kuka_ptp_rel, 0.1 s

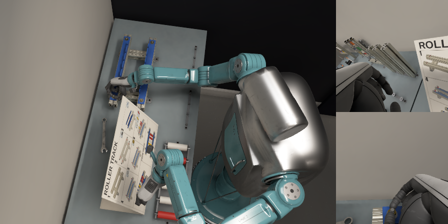R joints 22 23 1 89 18 -56 53, 594 -361 859, 38 40 -84, 74 -68 1, 2, tips 17 34 106, 18 58 108, 6 45 63. L joints 102 27 -94 109 64 -109 122, 492 147 1049, 0 0 -100, -70 -71 0, 9, tips 18 -30 106, 18 -64 108, 6 -44 74. Torso joints 328. Base. Camera 510 421 2365, -10 -41 -91, -99 14 4

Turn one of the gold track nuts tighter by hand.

R: PTP_REL {A1 0.09, A2 -1.52, A3 0.37, A4 0.58, A5 -3.60, A6 -1.16, A7 2.64}
R: GRIP(0.0)
L: GRIP(9.2)
